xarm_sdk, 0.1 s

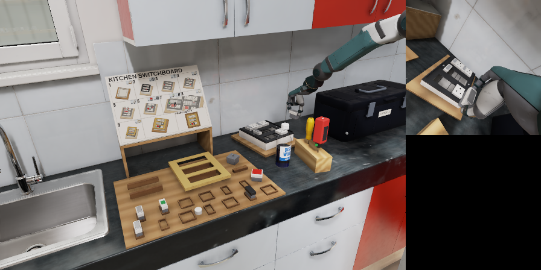R 121 -648 198, 2 -1 -100, 4 -100 1, 26, tips 15 18 124, 16 73 126, 6 45 64. Base. Camera 953 291 652, -33 -85 -42, -92 38 -6
arm.set_servo_cartesian([121.1, -648.1, 198.2, 179.2, -1.1, 2.6])
arm.set_gripper_position(233)
arm.move_thumb(15.0, 17.6, 124.2)
arm.move_index(15.8, 73.1, 125.7)
arm.move_middle(6.4, 44.6, 64.1)
base.move(0.0, 0.0, 0.0)

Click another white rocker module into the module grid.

arm.set_servo_cartesian([126.6, -656.4, 195.1, 179.2, -1.1, 3.1])
arm.set_gripper_position(100)
arm.move_thumb(15.7, 24.7, 123.2)
arm.move_index(16.5, 65.4, 124.6)
arm.move_middle(6.4, 44.6, 64.0)
base.move(0.1, 0.0, 0.0)
